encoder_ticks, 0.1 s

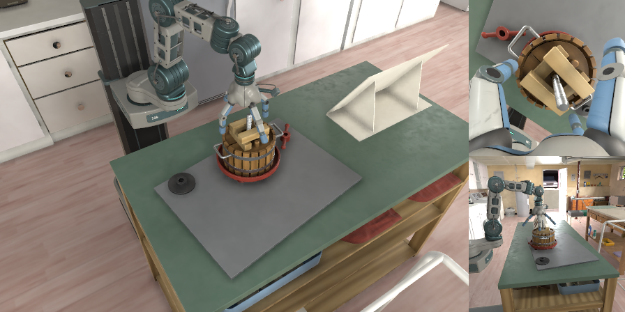R joints -19 -2 4 102 0 73 113, 534 179 1044, 0 0 -100, -3 -100 0, 143, tips 0 -81 157, 122 0 140, 0 81 157, -122 0 139. Torso joints 582. Base. Camera 1322 -326 1832, -60 36 -71, 52 86 -1
1828,2028,2097,3212,2047,2881,3335,143,0,-81,157,122,0,140,0,81,157,-122,0,139,582,0,0,2048

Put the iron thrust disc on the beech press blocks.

1828,2029,2083,3184,2046,2924,3333,121,0,-70,157,81,0,158,0,68,157,-81,0,157,582,0,0,2048
